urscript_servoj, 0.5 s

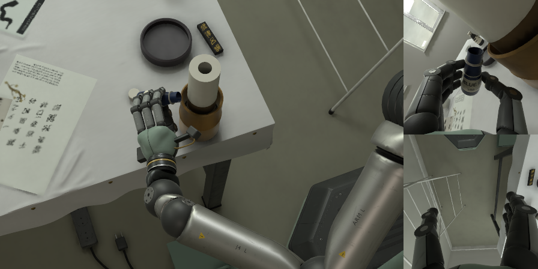R joints 129 -2 -120 75 -71 46 74, 559 23 1086, 0 0 -100, 0 100 0, 126, tips 0 -75 145, 23 74 147, 0 74 147, -23 74 147. L joints 131 143 -128 95 -38 38 67, 379 595 889, 95 -28 -14, -26 -46 -85, 32, tips 0 28 145, 23 -17 146, 0 -22 146, -23 -25 147. Torso joints 691. Camera -210 783 2094, 37 -19 -91, -36 -93 5
servoj([2.2579, -0.0367, -2.0870, 1.3065, -1.2465, 0.7994, 1.2922]) # right
rq_move(0) # right
set_thumb([0.000, -0.075, 0.145]) # right
set_index([0.023, 0.074, 0.147]) # right
set_middle([0.000, 0.074, 0.147]) # right
set_ring([-0.023, 0.074, 0.147]) # right
servoj([2.2910, 2.5006, -2.2355, 1.6546, -0.6613, 0.6580, 1.1761]) # left
rq_move(190) # left
set_thumb([0.000, 0.028, 0.145]) # left
set_index([0.023, -0.017, 0.146]) # left
set_middle([0.000, -0.022, 0.146]) # left
set_ring([-0.023, -0.025, 0.147]) # left
set_torso([0.691])

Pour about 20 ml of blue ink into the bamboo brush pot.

servoj([2.3043, 2.4001, -2.2157, 1.5312, -0.8060, 0.6901, 1.4618]) # left
rq_move(220) # left
set_thumb([0.000, 0.013, 0.141]) # left
set_index([0.023, -0.009, 0.144]) # left
set_middle([0.000, -0.016, 0.144]) # left
set_ring([-0.023, -0.017, 0.145]) # left
